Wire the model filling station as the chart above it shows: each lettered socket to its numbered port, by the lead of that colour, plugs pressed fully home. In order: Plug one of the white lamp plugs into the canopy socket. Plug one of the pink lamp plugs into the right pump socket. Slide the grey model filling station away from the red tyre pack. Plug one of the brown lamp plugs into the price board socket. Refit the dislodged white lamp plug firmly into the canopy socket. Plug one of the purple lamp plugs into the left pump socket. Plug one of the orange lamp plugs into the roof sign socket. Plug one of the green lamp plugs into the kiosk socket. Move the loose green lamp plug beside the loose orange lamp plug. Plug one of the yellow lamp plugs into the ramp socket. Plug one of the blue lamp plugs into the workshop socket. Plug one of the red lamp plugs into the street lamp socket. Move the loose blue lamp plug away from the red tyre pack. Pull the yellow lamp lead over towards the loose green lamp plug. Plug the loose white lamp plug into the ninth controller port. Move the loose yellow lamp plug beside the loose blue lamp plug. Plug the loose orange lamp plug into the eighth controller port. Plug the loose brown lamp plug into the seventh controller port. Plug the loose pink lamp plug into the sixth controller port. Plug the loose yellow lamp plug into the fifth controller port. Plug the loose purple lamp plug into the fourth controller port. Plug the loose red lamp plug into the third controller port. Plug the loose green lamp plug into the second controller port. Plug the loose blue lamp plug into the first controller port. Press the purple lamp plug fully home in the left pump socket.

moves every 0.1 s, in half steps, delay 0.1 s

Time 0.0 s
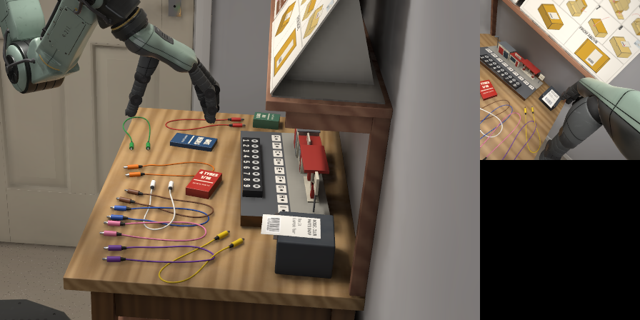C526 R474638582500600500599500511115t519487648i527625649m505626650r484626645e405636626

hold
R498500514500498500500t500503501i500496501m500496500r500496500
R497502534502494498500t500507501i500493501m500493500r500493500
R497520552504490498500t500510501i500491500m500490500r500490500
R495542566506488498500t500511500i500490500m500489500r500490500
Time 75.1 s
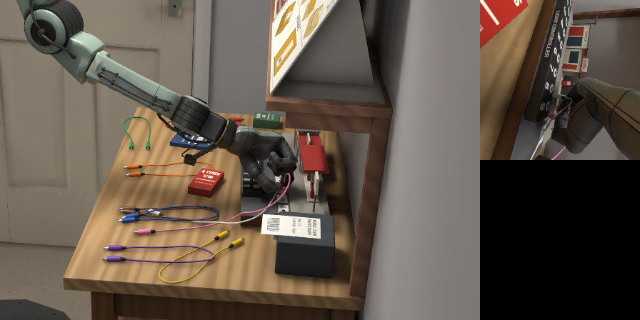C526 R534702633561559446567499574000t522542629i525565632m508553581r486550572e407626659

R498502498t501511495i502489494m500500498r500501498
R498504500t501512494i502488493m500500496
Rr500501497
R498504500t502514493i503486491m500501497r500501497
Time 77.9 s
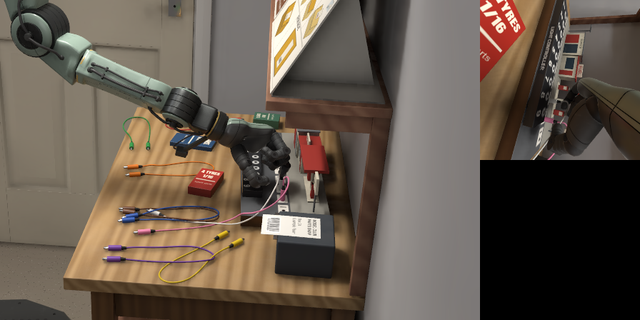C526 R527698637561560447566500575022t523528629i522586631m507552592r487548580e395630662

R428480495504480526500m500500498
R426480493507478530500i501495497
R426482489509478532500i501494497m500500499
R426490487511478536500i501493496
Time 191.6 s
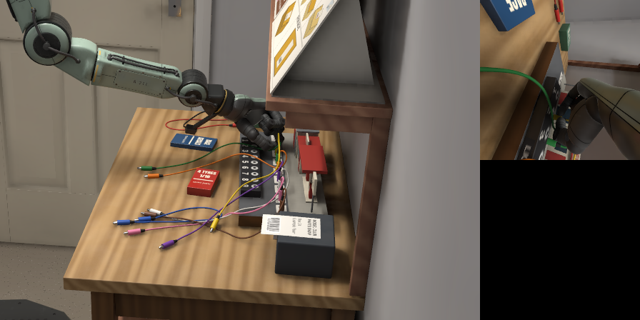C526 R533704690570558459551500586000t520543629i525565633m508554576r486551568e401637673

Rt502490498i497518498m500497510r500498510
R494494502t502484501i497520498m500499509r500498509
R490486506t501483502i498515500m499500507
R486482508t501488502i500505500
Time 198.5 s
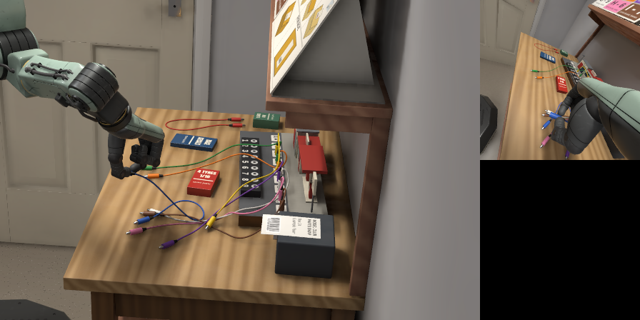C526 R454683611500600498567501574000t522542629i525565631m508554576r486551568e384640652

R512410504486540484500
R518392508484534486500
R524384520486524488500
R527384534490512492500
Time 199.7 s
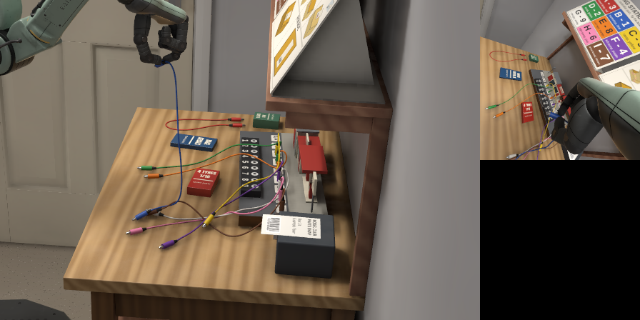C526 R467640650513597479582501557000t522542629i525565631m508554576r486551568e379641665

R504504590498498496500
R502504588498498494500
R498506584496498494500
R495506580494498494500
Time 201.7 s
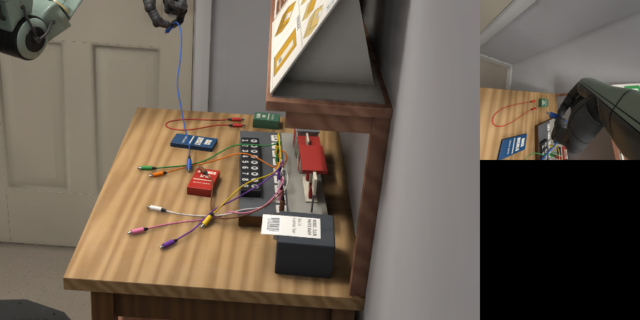C526 R464651750536584459575501566000t523542629i525565631m508554576r486551568e383640686

R508506518502496500500t500506498i502491494
R502504504t500505498i502492495
Ri502493495
Rt500502499i501496497
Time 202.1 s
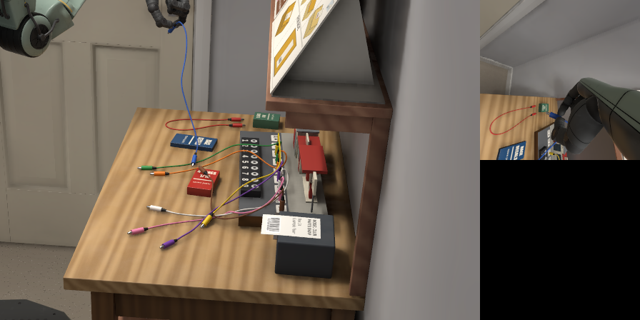C526 R465652753536584460574500567000t523541629i525565631m508554576r486551568e383639688

Rm500500501r500500501
Rm500500502
hold
hold
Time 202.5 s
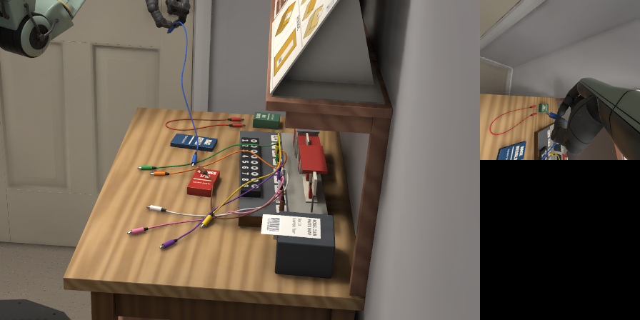C526 R465652753536584460574500567000t523541629i525565631m508554577r486551569e383639687

hold
hold
Rm500499501r500499501
hold
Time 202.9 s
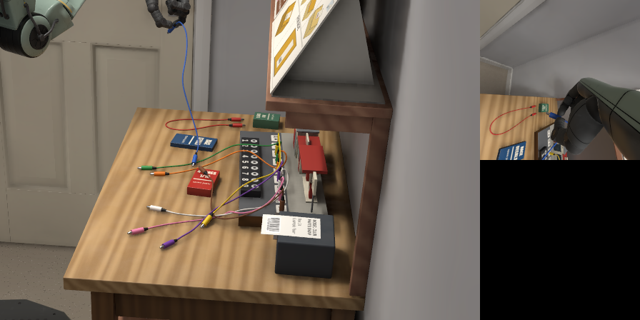C526 R465652753536584460574500567000t523541629i525565631m508554578r486551569e383639687

hold
hold
hold
hold
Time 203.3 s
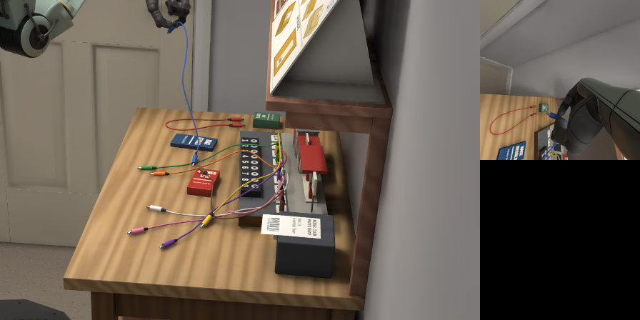C526 R465652753536584460574500567000t523541629i525565631m508553579r486550570e383639687

hold
hold
hold
hold
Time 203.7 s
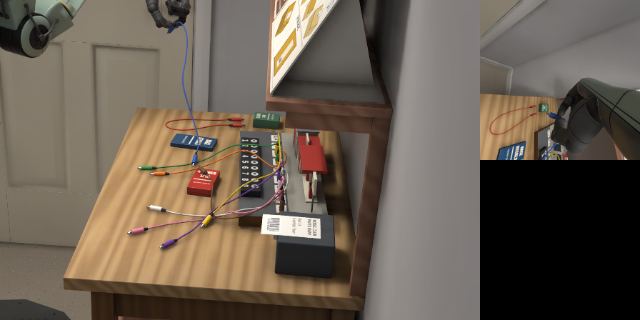C526 R465652753536584460574500567000t523541629i525565631m508553579r486550570e383639687

hold
hold
hold
hold
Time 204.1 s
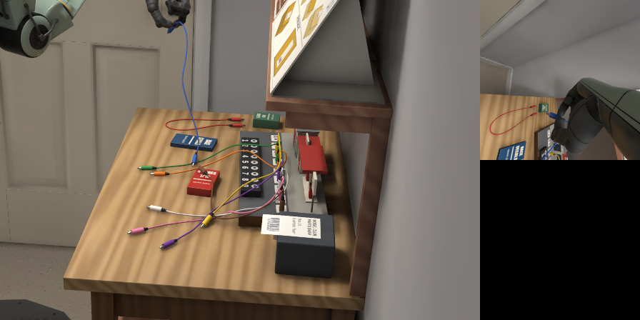C526 R465652753536584460574500567000t523541629i525565631m508553579r486550570e383639687

hold
hold
hold
hold
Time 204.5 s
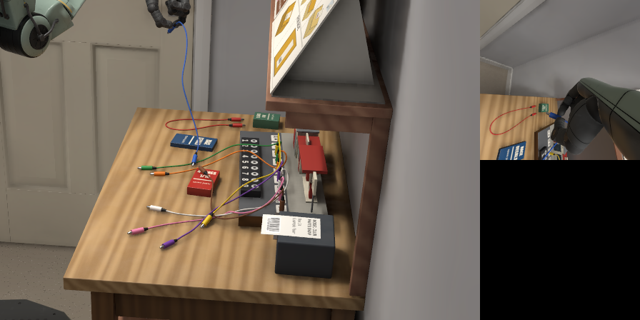C526 R465652753536584460574500567000t523541629i525565631m508553579r486550570e383639687

R490484488496502498500
R477470472492504494500
R463468457488506490500t500503499
R455468445486508486500t500504499i501495497m500500499
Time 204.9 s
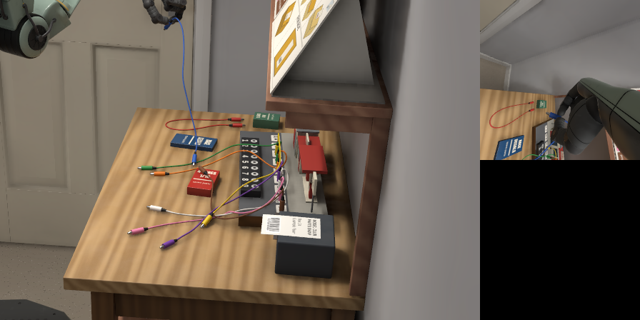C526 R462647748538581456575500566000t523541629i525565631m508553579r486550570e382640687

R449468435482510486500t500505498i501494496m500501498r500501499
R447470429480510486500t500506498r500501498
R449472425482510486500i501493496
R451474425482512488500t500507497i501492495m500500499
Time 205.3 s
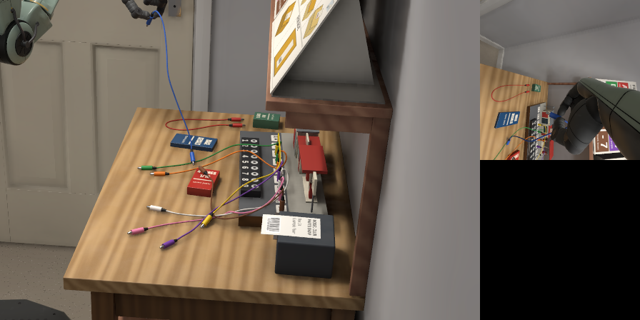C526 R451640733544571444579499561000t523541629i525565631m508554577r486551568e376641678

R455476423482512490500
R459480421482514490500
R464482417484514492500
R472484414484514492500
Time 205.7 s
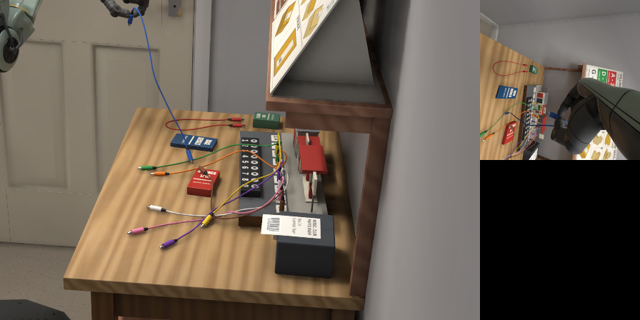C526 R440634713543559432585499553000t523541629i525565631m508554576r486551568e370642664

R494490414482514492500
R521498420484514492500
R553508443486510494500
R577518467490504496500
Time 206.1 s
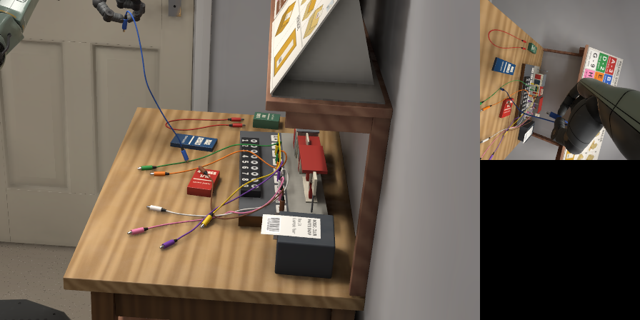C526 R442633697540550423589500546000t523541629i525565631m508554576r486551568e367641655

R588526486494500496500
R590532496496496496500
R588538502498494498500
R588542504502490500500
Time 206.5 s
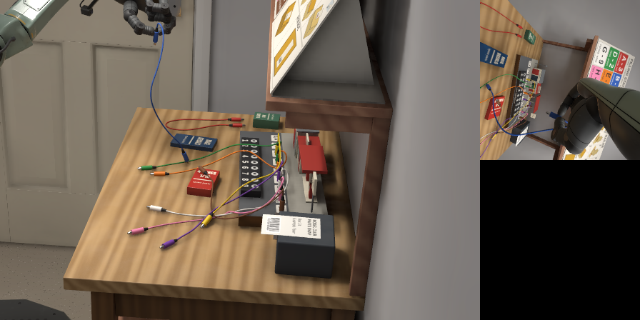C526 R462639694540545420589501545000t523541629i525565631m508554576r486551568e365641659

R590550506504486500500
R592556508506482500500
R594564510508478502500
R598570512508472504500
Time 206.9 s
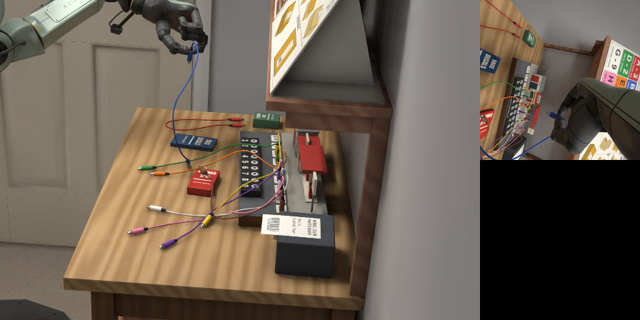C526 R482650695547548425584501553000t523541629i525565631m508554576r486551568e368642665

R598576512510464506500
R596576512510460506500
R586566510510464504500
R578556509508466504500
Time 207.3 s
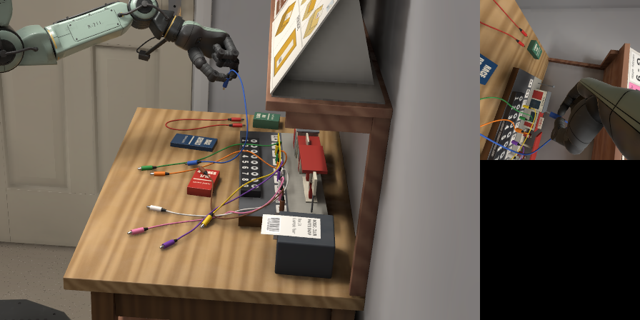C526 R504667699560554441569502572000t523541629i525565631m508554576r486551568e373642669

R576554507506468504500
R578552507506472502500
R578552507504474502500
R574556503504478502500
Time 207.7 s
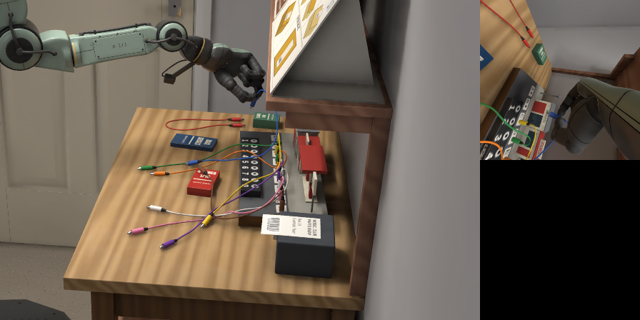C526 R523680701570558459550501587000t523541629i525565631m508554576r486551568e388640673

R566564499504484502500
R552562497502488500500
R534554497
R518538496
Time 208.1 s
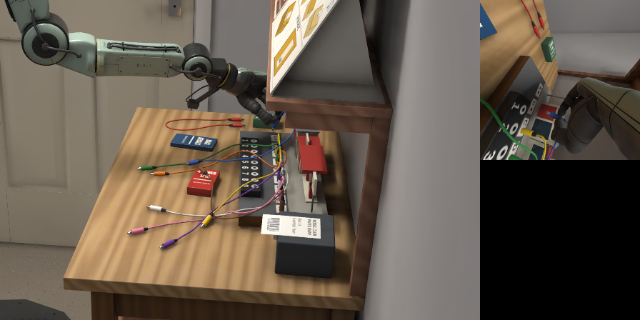C526 R535694701573558465542501591000t523541629i525565631m508554576r486551568e401637675

R508520498502498500500
Rt500505498i502493495
Rt499503499i501495496
R500500500i501496497m500500501
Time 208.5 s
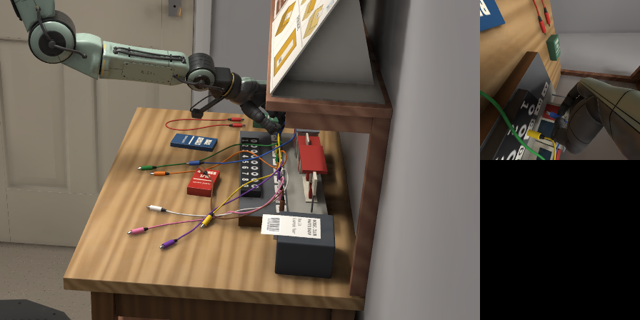C526 R536696701574559467541500591000t523541629i525565631m508554576r486551568e403637675

Rr500500501
Rm500500502r500500502
hold
R502508500
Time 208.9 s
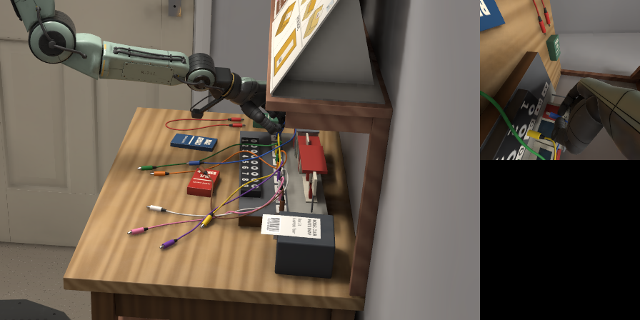C526 R536696701574559467541500591000t522541629i525565631m508554578r486551569e403637675

R504524500t500502500i501496498m500499502r500499501
R504530500t500502499r500499501
R502522502r500499502
R500512502i500497498m500500501
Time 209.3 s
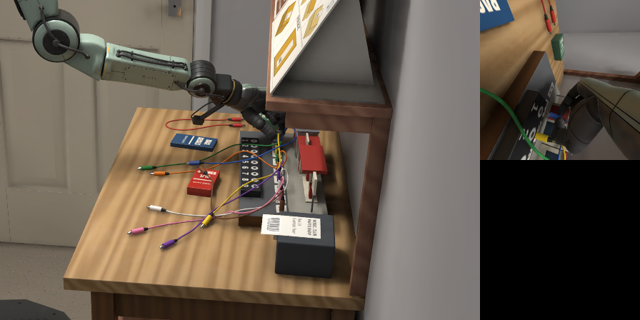C526 R537701701574559467542500591000t522541629i525565631m508553579r486550570e405636675

R498506502m500500501
R496504500
R496502500
R494502502
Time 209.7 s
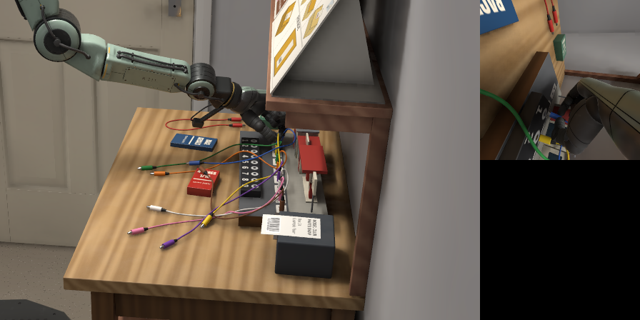C526 R536702701574559467541500591000t522541629i525565631m508553580r486550572e405636675

R492500504
R490500504
R488500502i501496498m500500501
R490500502t501503499m499500500
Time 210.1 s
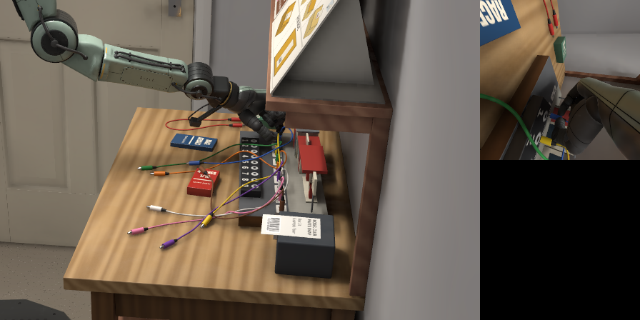C526 R534702702574559467541500591000t522541629i525565631m508553581r486550572e403637675

Rt501502500i501497498
hold
Rm500500501r500500501
hold
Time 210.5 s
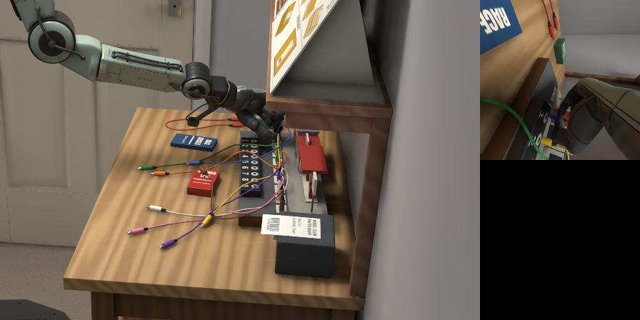C526 R534702702574559467541500591000t522541629i525565631m508553581r486550572e402637675

Rt500505498i500495497
Rt501508496i501492495m500500499r500500499
R498502500t501510495i502490494m500501497r500501497
Rm500500497
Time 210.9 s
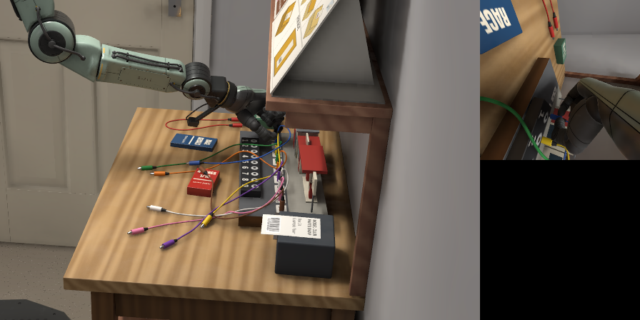C526 R534702702574559467541500591000t522541629i525565631m508553580r486550571e402637675

R498504500t501512495i502489493m500500497r500501497
R500506500t502514494i503487492m500501497
R500506500t502516493i503485491
R498506500t503518491i504483489r500500499
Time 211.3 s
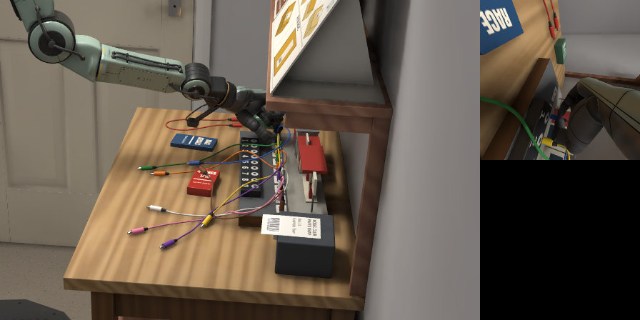C526 R534703702574559467541500591000t522541629i525565631m508554577r486551568e402637675

R498508500t503520489i504481487
Rt503521488i504480486
hold
hold
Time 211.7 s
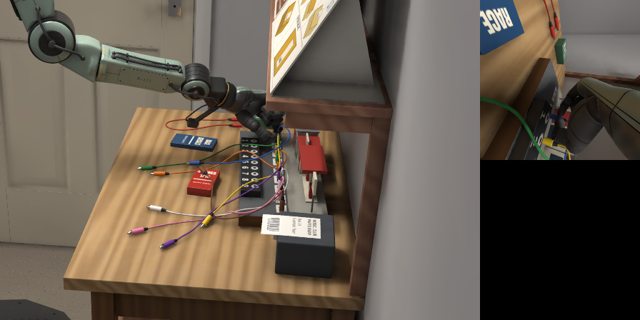C526 R534703702574558467541499591000t522542629i525565631m508554576r486551568e402637675

hold
R496508498
R494512498
R494516498
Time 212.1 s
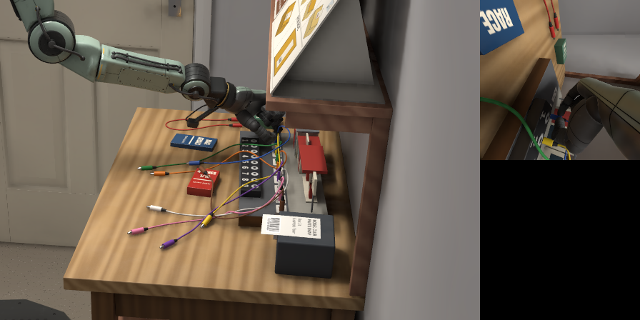C526 R533703702574558467541499591000t522542629i525565631m508554576r486551568e402637675

R494518498
R494520498
R494520498
R496520498
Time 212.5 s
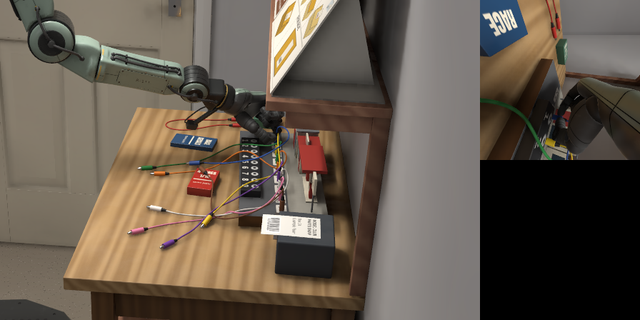C526 R533704702574558467541499591000t521542629i525565631m508554576r486551568e402637675

hold
hold
hold
hold
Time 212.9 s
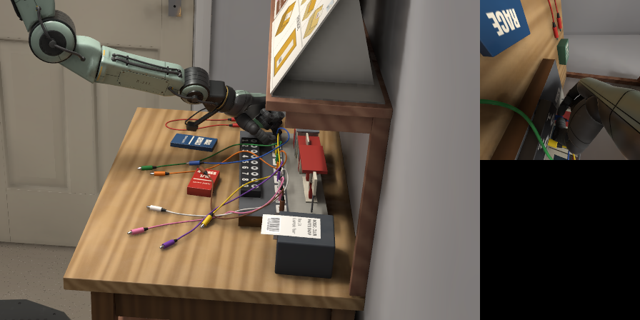C526 R533705702574558467541499591000t520542629i525565631m508554576r486551568e403637675

R498506498t503511495i502489493
R500502500t500499500i500499500
R500500500500500500500i500501500
R498500500
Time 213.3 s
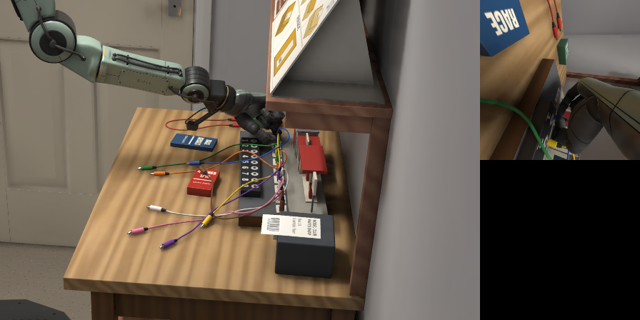C526 R533705702574559467541499591000t521541629i526566632m508554576r486551568e403637675

R494494500t500499500i500502500
R490488504t500498500
R486482506t500495500i499505499m500500501r500500501
R482478508t501492500i498510499m500499506r500498505
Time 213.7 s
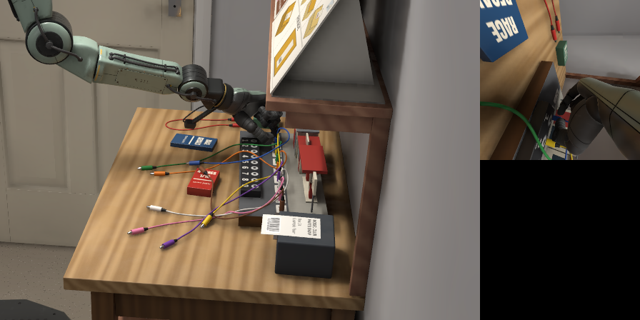C526 R531703702574559467541499591002t520540629i525568632m508554576r486551568e401637675

R478472510t501491500i498512499m500500507r500499506
R474470514502502502500t501490500i498512499m500500507r500499506
R472472521512506512500t501492501i499508500m500500507r500499506
R472478527522512524500t501496500m500499506r500499506
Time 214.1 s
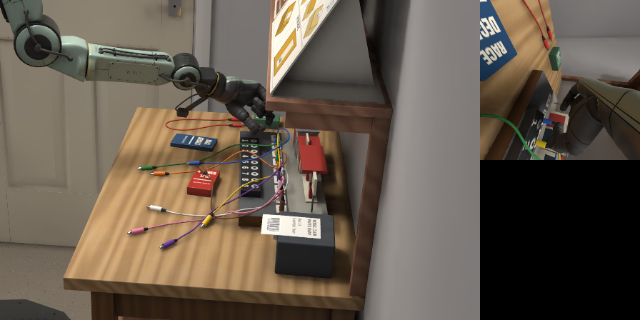C526 R526697705572561467543498591020t521529629i523582630m508554584r486550574e394639674

R475484530531520531500t501500500r500499504
R479490530535528535500m500499502
R483492530535532537500
R483494530533536537500
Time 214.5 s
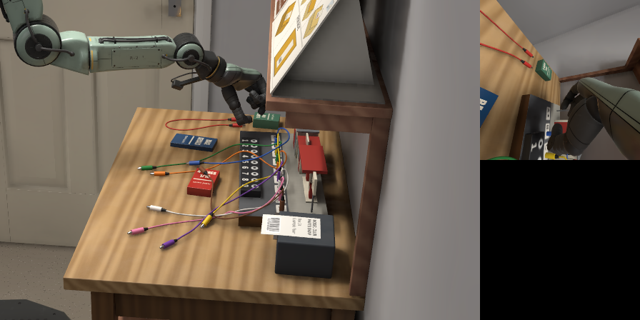C526 R519695712550583474559490580022t523527629i523584631m508553589r487548579e394639675

R483498528531540535500
R483500528529544531500
R485500528527546530500
R484504526522548526500
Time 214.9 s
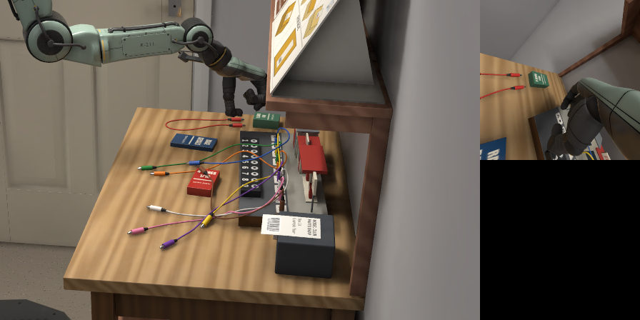C526 R514695719519597484583493555022t523527629i523584631m508552589r487548579e399637678

R484504524520550522500
R482506526518552518500
R484506526516552516500
R484508524516554512500
